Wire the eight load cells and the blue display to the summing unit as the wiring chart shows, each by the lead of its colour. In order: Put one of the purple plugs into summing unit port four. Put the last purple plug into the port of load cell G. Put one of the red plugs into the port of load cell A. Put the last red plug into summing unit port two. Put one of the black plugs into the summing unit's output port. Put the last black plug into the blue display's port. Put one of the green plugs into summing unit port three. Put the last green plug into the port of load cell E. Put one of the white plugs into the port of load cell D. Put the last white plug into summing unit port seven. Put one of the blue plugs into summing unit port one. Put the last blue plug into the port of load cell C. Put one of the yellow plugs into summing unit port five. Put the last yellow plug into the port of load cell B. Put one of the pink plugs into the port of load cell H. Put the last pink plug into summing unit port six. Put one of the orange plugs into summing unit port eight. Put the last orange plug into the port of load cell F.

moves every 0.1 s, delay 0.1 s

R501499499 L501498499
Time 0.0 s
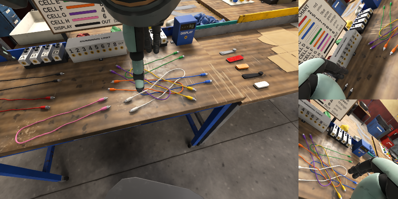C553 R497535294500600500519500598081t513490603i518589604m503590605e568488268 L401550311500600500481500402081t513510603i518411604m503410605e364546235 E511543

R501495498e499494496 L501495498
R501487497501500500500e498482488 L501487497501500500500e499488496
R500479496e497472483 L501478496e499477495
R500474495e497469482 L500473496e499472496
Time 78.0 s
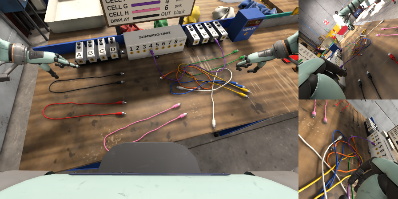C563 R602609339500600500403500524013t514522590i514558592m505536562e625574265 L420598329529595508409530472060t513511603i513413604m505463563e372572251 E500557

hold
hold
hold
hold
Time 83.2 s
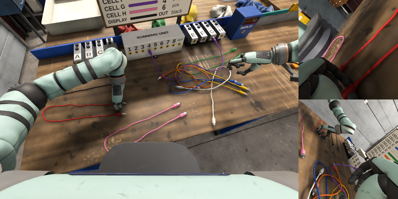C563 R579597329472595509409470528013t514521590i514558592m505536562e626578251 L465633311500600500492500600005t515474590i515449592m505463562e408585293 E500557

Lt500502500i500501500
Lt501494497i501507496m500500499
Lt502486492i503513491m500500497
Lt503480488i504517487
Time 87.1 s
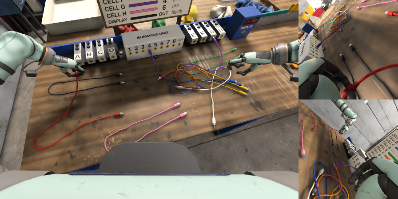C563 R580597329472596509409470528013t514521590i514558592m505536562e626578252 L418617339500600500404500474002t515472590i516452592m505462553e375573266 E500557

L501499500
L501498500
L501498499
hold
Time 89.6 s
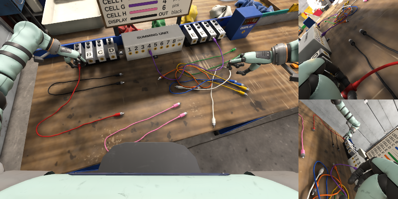C563 R580597329472596508409470528013t514521590i514558592m505536562e626578252 L414623356502600492403500476002t516472590i516452592m505462553e389574284 E500557

hold
Lt500486493i503515489
Lt500495498i501506497
Lt500501500i500499500
hold
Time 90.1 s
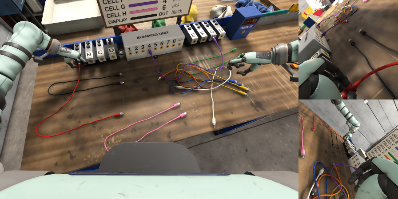C563 R580597329472596509409470528013t514521590i514558592m505536562e626578251 L414623356502600492403500475003t515472590i516452592m505462553e389574284 E500557

Lt501502500i500498500
Lt501502500i500498500
Lt500505500i499497499
Li500497499
Lt500502500i500497500m500500501
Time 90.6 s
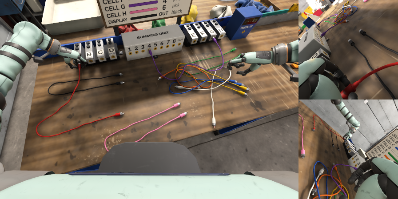C563 R580597329472596509409470528013t514521590i514558592m505536562e626578251 L414623356502600492403500476009t516476590i515448592m505462553e389574284 E500557

Lt500499500i500498500m500501504
L500496498t499498500m500500505
L501487494m500500505
L502477488501500500500t499503500i499497500m500500505
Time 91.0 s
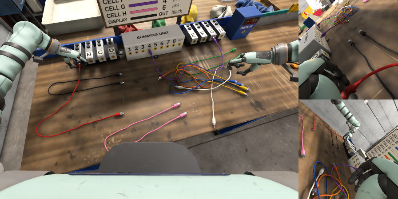C563 R580597329472596509409470528013t514521590i514558592m505536562e626578251 L414622356502600492403500476010t515476590i515445591m505463557e389574284 E500557

L507472475504501501500m500500504
L513473463506505501500m500501504
L523483460505515500500
L531493463502525499500
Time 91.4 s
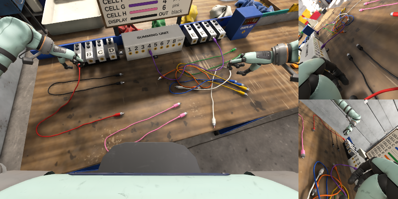C563 R580597329472595509409470528013t514521590i514558592m505536562e626578252 L418611344500600499402499481014t515479590i514443591m505463562e379571274 E500557

L535499467500530499500
L536502469499532499500
L535502470499532499500
L535502469499532500500
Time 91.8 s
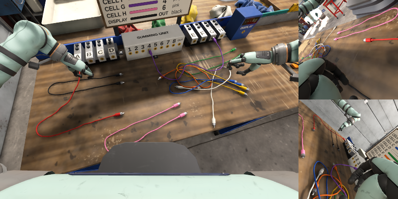C563 R580597329472596508409470528013t514521590i514558592m505536562e626578252 L433612330500600500403500525014t515479590i514442591m505464562e379572273 E500557

L535502468499532500500
L536502469500532499500
L536502470500532499500
L535502470499532500500
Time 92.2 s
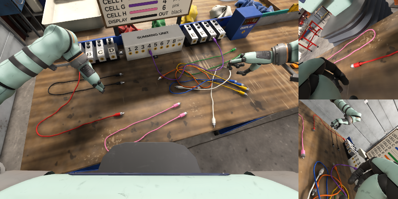C563 R580597329472596509409470528013t514521590i514558592m505536562e626578252 L448613317500600501426500567014t515479590i514442591m505464562e385574280 E500557

L534502470499531500500
L532501471500529500500
L525501476500523499500
L517500484499516499500
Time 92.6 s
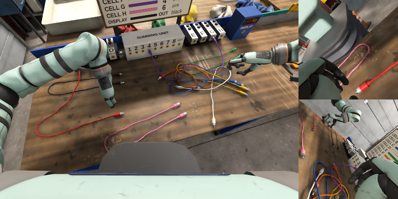C563 R579597329472596509409470528013t514521590i514558592m505536562e626578252 L463614305500600501463499593014t515479590i514442591m505464562e395576289 E500557

L509499491499509500500
L502499497500503500500
hold
hold
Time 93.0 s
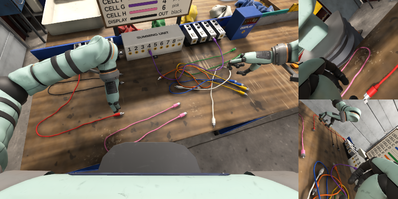C563 R579597329472596509409470528013t514521590i514558592m505536562e625578252 L466615302500600500474500597014t515479590i514442591m505464562e399576293 E500557

hold
hold
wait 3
L497509495
L495519491
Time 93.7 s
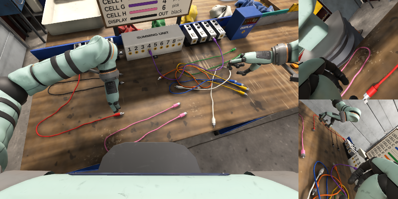C563 R579597329472595509409470528013t514521590i514558592m505536562e626578252 L466615302500600500473500596014t515479590i514442591m505464562e399576292 E500557

L495524489e499522486
L496526490
L497522493
L498517495
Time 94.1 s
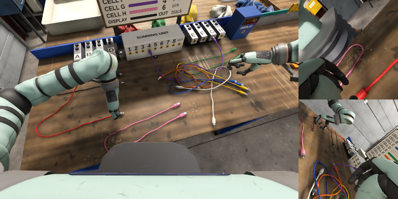C563 R580597329472596509409470528013t514521590i514558592m505536562e626578252 L465625298500600500473500596014t515479590i514442591m505464562e399585287 E500557

L499514497
L499512499
L499507499
hold
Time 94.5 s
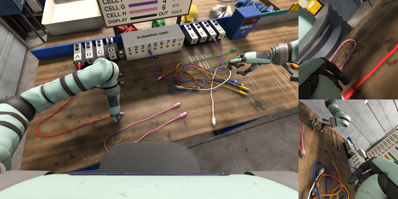C563 R579597329472596509409470528013t514521590i514558592m505536562e626578252 L464632297500600500473500596014t515479590i514442591m505464562e399589284 E500557

hold
Lt500498500i500503500
Lt500496500i501505500
hold
Lt500496500i501505500
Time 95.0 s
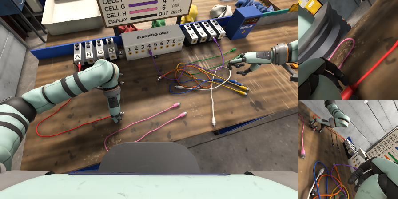C563 R579597329472596509409470528013t514521590i514558592m505536562e626578252 L464633297500600500473500596011t515478590i514445592m505464562e399589284 E500557

Li500505500
Li500505500
Lt500498500i500505500
Lt500502500i500501499
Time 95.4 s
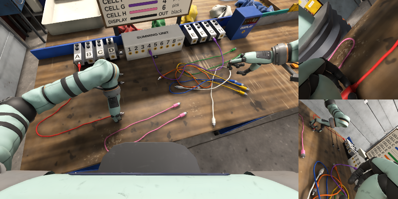C563 R579597329472595509409470528013t514521590i514558592m505536562e626578252 L464633297500600500473500596005t515474590i515450592m505464562e399589284 E500557

Lt501494497i502507496m500500499
Lt502486493i503513491m500500497
Lt503480489i504517488
Lt502481490m500500497
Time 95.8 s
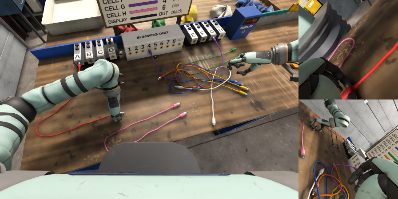C563 R579597329472596509409470528013t514521590i514558592m505536562e626578252 L464633297500600500473500596003t515474590i516452591m505464561e399589284 E500557

Lt502480489i504518488m500500497
hold
Li504519487m500500497
L499497499
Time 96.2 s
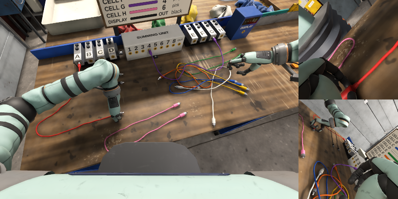C563 R579597329472595509409470528013t514521590i514558592m505536562e626578252 L464633297500600500473500596002t515472590i515452592m505464558e399589284 E500557

L499489499
L500480501i504519486m500500498
L503472507500494500500
L506469515500487500500
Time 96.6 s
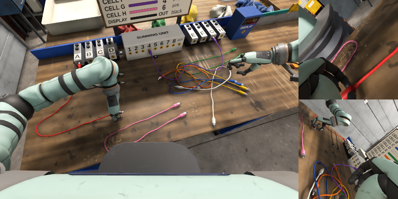C563 R579597329472596509409470528013t514521590i514558592m505536562e626578252 L464629298500600500473500596002t515472590i516452592m505464556e398586285 E500557

L511478525500479500500m500499498e504494508
L515489533500473499500
L516494537500469499500
L516495538500468500500
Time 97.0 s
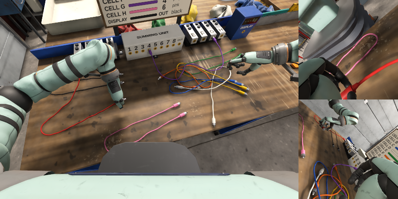C563 R579597329472596509409470528013t514521590i514558592m505536562e626578252 L469619308500600500447500585002t515472590i516452592m505463553e400583289 E500557

L516495538500469500500
L517494538501469500500
L517494537501468500500
L517494537501468499500
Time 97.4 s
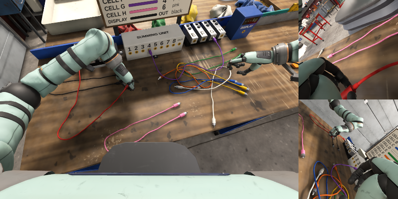C563 R579597329472596509409470528013t514521590i514558592m505536562e626578251 L477617325499600499414500551002t515472590i516452592m505463553e405583292 E500557

L516495538502468499500e515504505
L516495538502469500500e517503507
L516495538501469500500
L515496537501470500500
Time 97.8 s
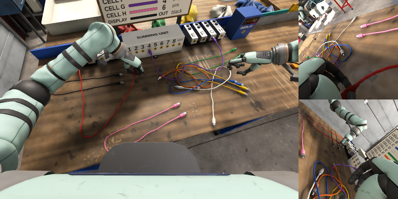C563 R579597329472596509409470528013t514521590i514558592m505536562e626578251 L484616342500600499400500506002t515472590i516452592m505463553e411583295 E500557

L508501532502479500500
L501506525502490500500
L498505513501496500500
L498501503
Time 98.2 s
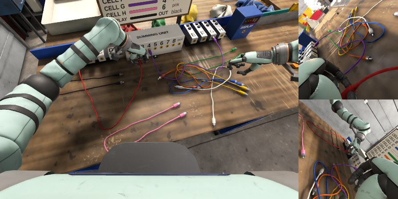C563 R579597329472596509409470528013t514521590i514558592m505536562e625578251 L488616356500600499403500475002t515472590i516452592m505463553e418582299 E500557

hold
L499499499
L499500501
L497504510499500499500
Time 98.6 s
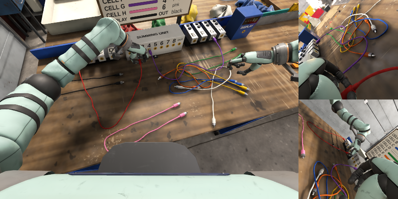C563 R579597329472596509409470528013t514521590i514558592m505536562e626578251 L488617358500600499403500474002t515472590i516452592m505463553e418582299 E500557

L494508519497499499500
L493509524496499499500
L492509524497499499500
L493505519
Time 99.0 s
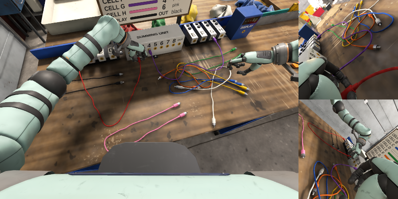C563 R579597329472596509409470528013t514521590i514558592m505536562e626578251 L486620365501600495404500473002t515472590i516452592m505463553e424580302 E500557

L495500514
L496498511
L496498509
L497498509500500500500
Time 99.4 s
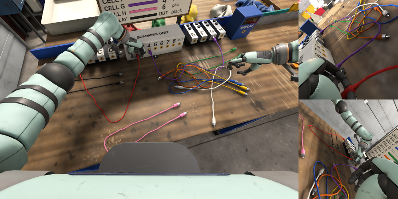C563 R579597329472595509409470528013t514521590i514558592m505536562e626578251 L484622372502600494404500473002t515472590i516452592m505463553e431576305 E500557

L495498511
hold
hold
hold
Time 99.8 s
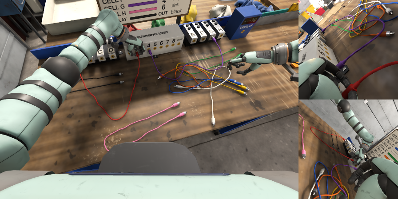C563 R579597329472595509409470528013t514521590i514558592m505536562e625578252 L483622376502600493404500473002t517472590i516452592m505463553e436573308 E500557

hold
hold
L497498499
L498498496
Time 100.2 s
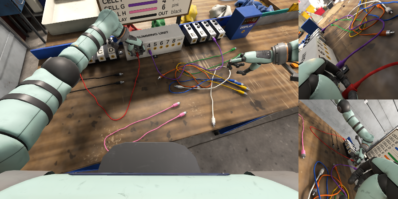C563 R579597329472595509409470528013t514521590i514558592m505536562e625578252 L484622376502600494404500473002t517472590i516452592m505463553e436573307 E500557

hold
L498498497
hold
hold
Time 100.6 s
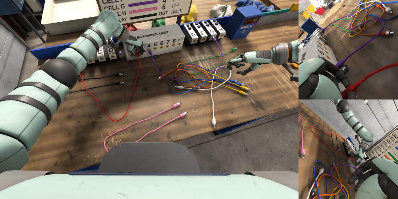C563 R579597329472596509409470528013t514521590i514558592m505536562e625578251 L484622375502600494404500473002t515472590i516452592m505463553e434574306 E500557

Lt502485492i503515489
Lt501495498i501506497
Lt500501500i500499500
Lt500502500
Lt500502500i500498500
Lt500503500i500498500
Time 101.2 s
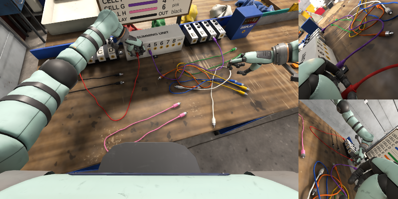C563 R579597329472595509409470528013t514521590i514558592m505536562e626578251 L484622375502600494404500473004t515473590i515450593m505463553e434574306 E500557

Lt500505500i500494499m500500501
Lt499503500i499494499m500501505
Lt499500500i499496499m500502506
Li499499499m500501506
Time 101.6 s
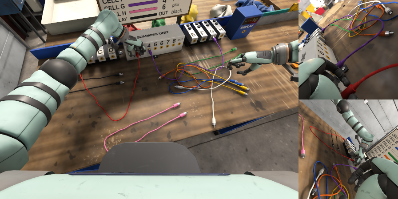C563 R579597329472595509409470528013t514521590i514558592m505536562e626578251 L484622375502600494404500473011t515477590i515445592m505463554e434574306 E500557

L499496498t500499500m500500505
L500488495i500501500
L501480490t500503500i500498500
L503476481502500500500
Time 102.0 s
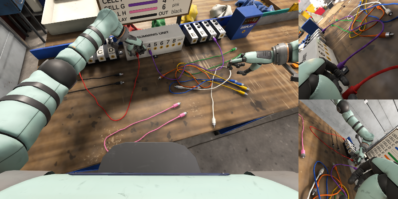C563 R579597329472595509409470528013t514521590i514558592m505536562e626578251 L484620374502600494404500473010t514476590i514444591m505464561e432574306 E500557

L506477474504500501500m500500501
L506482474504500501500
L504488478503500500500
L502493488
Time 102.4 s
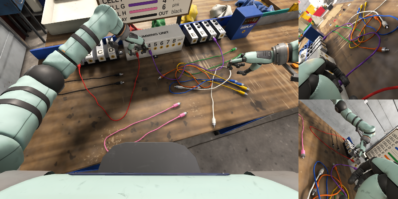C563 R579597329472595509409470528013t514521590i514558592m505536562e626578251 L486611365500600499404500473013t514479590i514443591m505464562e422577303 E500557

L500497496500500500500
hold
L499498499
B500500501
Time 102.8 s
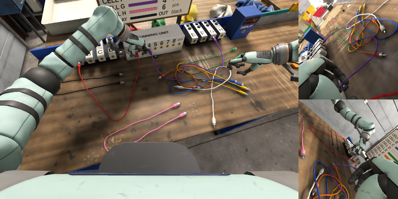C563 R579597329472595509409470528013t514521590i514558592m505536562e626578251 L487610362500600500404500472013t514479590i514442591m505464562e420578302 E500557

B500500508
B500500520
B500500534
B500500547
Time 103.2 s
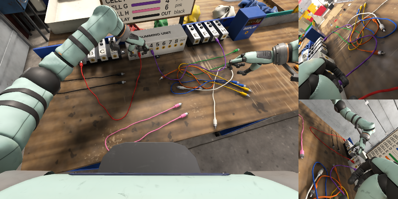C563 R579597329472595509409470528013t514521590i514558592m505536562e625578251 L487610362500600500404500472013t514479590i514442591m505464562e419578302 E500557

B500499558
B500499566
B500500571
B500500572
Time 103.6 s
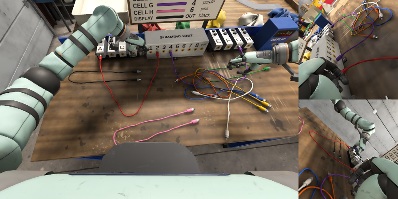C563 R579597329472596509409470528013t514521590i514558592m505536562e626578251 L487610362500600500404500472013t514479590i514442591m505464562e420578302 E500557

B500499571
B500499567
B500500560
B500500549
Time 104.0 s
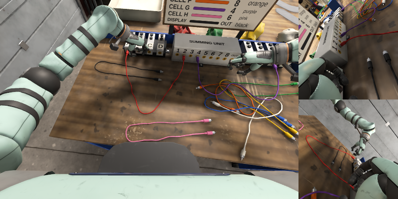C563 R579597329472596509409470528013t514521590i514558592m505536562e626578251 L487610362500600500404500472013t514479590i514442591m505464562e420578302 E500557

B500500536
B500500523
hold
hold
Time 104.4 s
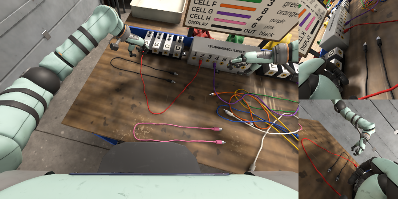C563 R580597329472596509409470528013t514521590i514558592m505536562e626578251 L487610362500600500404500472013t514479590i514442591m505464562e420578302 E500557

L498498498 B500500500
L489497494500500499500
R497499500500501500500 L478495489501500497500
R490501502499507498500 L466493483501500496500
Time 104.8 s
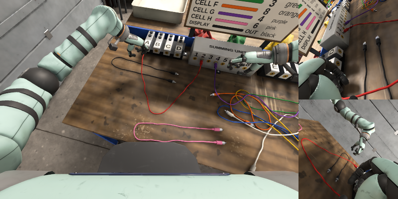C563 R579597329471595509409470528013t514521590i514558592m505536562e625578251 L485609361500600500404500472013t514479590i514442591m505464562e417578301 E500557

R483503504499514497500 L457492479501500495500
R475506507499521496500 L454491477501500494500
R470509510498527495500 L453490476501500494500
R467509512497530495500e495505509 L453491477501500494500
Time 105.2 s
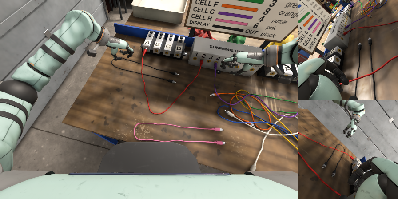C563 R573599331478597511415475546013t514521590i514558592m505536562e625580250 L469606354508600503404508472013t514479590i514442591m505464562e401581291 E500557

R466509513497530496500e490509517 L453492477501500495500
R466509513497530497500e485512525 L453491477500500495500
R466509513497530497500e478517531 L453491477500500494500
R467509513496530497500e470521536 L454491477501500494500
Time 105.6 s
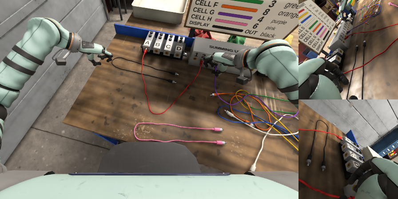C563 R560605337490599513442484580013t514521590i514558592m505536562e622583258 L449603344516599505405517472013t514479590i514442591m505464562e385580276 E500557

R467509514496530498500 L454491477501500495500
R467509514496531498500 L455492477501500495500
R467509513495531498500 L458492479501500495500e486496469
R468509513495530499500 L467493483500500496500
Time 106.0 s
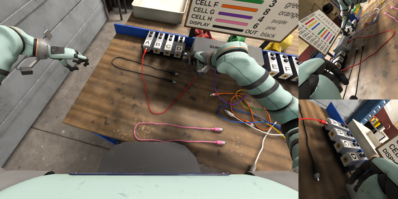C563 R546610344498600508483491598013t514521590i514558592m505536562e607591273 L430599334524597508407525472013t514479590i514442591m505464562e375578259 E500557

R470508512495528499500 L477495488500500497500
R476507510496522500500 L489497494
R484504506498515500500 L497498498
R493502502499508500500
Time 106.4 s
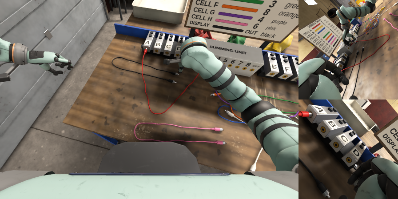C563 R533614349500600501523499597013t514521590i514558592m505536562e586597285 L419598329529595509409530472013t514479590i514442591m505464562e372577252 E500557

hold
R501498499
hold
hold
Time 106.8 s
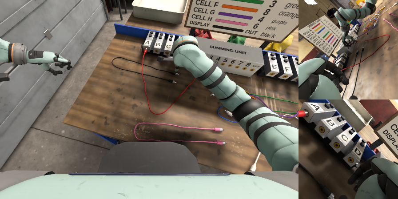C563 R531615350500600500530500595013t514521590i514558592m505536562e581598286 L419597329529595508409530472013t514479590i514442591m505464562e372577252 E500557

hold
R502499499 L502498499
hold
R502499499 L502498499
hold
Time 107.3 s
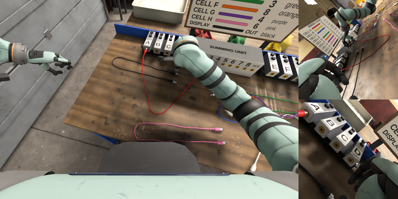C563 R531615350500600500530500596013t514521590i514558592m505536562e581598286 L419597329529595508409530472013t514479590i514442591m505464562e372577252 E500557

hold
R500508503500502497500
R498518507499503495500
R497524508498503495500
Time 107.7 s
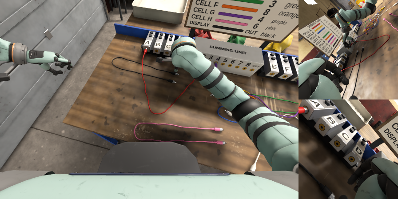C563 R531618351503600499532500595013t514521590i514558592m505536562e581598287 L419597329529595508409530472013t514479590i514442591m505464562e372577252 E500557

R497526508498503495500
R499521505499502496500
R500516501
R501513500
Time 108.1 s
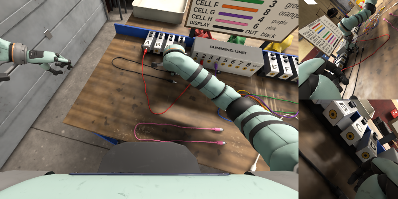C563 R530628354510599496535500594013t514521590i514558592m505536562e576598288 L420597329529595508409530472013t514479590i514442591m505464562e372577252 E500557

R501512499
R501506499
R501501499
hold
